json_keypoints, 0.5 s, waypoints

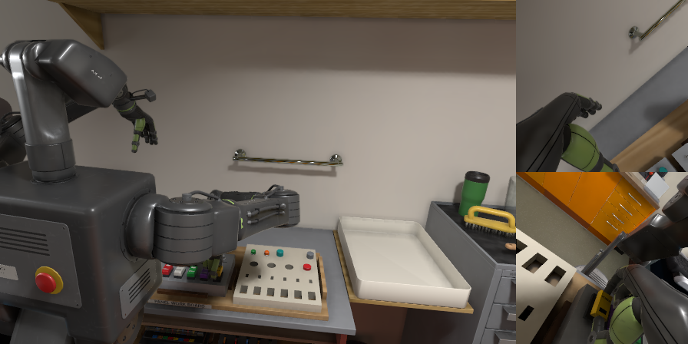R 398 -145 75, -1 -1 -100, -99 -10 1, 21, tips 16 22 106, 17 71 108, 6 45 63, -10 42 56, -22 41 51. L 528 149 427, 0 0 -100, -100 0 0, 96, tips 15 12 123, 21 -106 124, 4 -106 125, -13 -107 122, -28 -104 102. Base. Camera -393 -434 681, 93 20 -31, 22 -98 3
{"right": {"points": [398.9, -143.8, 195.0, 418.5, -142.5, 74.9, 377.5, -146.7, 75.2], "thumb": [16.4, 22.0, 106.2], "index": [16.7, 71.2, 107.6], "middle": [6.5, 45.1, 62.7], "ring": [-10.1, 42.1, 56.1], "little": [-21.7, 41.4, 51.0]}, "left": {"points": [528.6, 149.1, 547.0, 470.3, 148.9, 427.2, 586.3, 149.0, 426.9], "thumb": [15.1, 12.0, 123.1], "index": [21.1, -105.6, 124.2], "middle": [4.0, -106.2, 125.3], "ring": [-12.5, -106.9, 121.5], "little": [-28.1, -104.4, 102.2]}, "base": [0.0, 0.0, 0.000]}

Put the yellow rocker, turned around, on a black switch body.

{"right": {"points": [398.1, -144.0, 184.7, 411.4, -143.6, 64.8, 385.4, -146.2, 64.7], "thumb": [16.5, 28.4, 104.1], "index": [17.9, 63.0, 105.0], "middle": [6.5, 45.2, 62.6], "ring": [-9.6, 40.9, 57.3], "little": [-21.0, 40.5, 51.7]}, "left": {"points": [528.8, 148.3, 547.0, 470.5, 148.2, 427.1, 586.5, 148.3, 426.9]}, "base": [0.2, 0.2, 0.000]}
